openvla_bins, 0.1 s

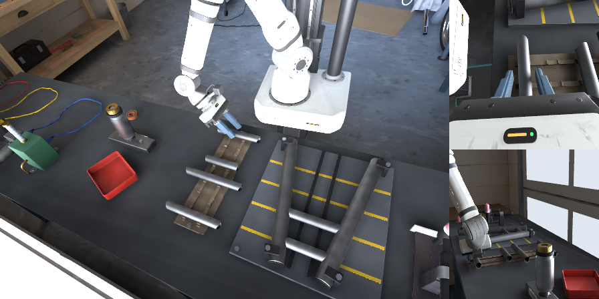R 34 -68 906, 69 67 26, -43 68 -60, 41. Camera 696, -13 -63 -76

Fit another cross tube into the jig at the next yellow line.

131 130 129 128 128 128 94
